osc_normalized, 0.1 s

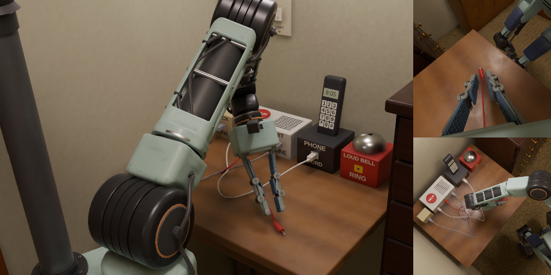R 390 240 51, -9 -60 -79, -99 15 0, 22. Camera -122 -553 707, 37 81 -46, 89 -45 -7

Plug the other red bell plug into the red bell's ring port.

[-0.001, -0.013, -0.007, -0.002, 0.001, 0.017, 0.69]
